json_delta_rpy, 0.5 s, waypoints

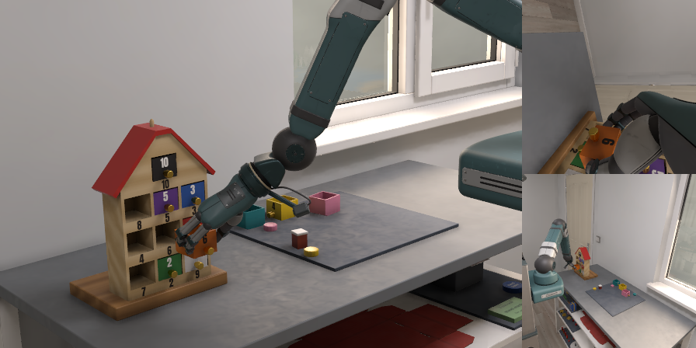R 453 489 130, 65 4 -76, -6 100 -1, 47, tips 15 14 124, 21 76 125, 4 76 125. Base. Camera -755 1270 638, 77 -58 -26, -61 -79 -3

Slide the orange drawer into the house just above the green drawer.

{"arm": {"position": {"x": 11.3, "y": 19.7, "z": 1.8}, "rotation": {"roll": 0.2, "pitch": -0.1, "yaw": 0.4}, "grip": 0.34, "thumb": {"thumb_x": 1.1, "thumb_y": 14.0, "thumb_z": -1.7}, "index": {"index_x": -0.2, "index_y": -9.2, "index_z": -1.6}, "middle": {"middle_x": 0.1, "middle_y": -6.2, "middle_z": -1.8}}}
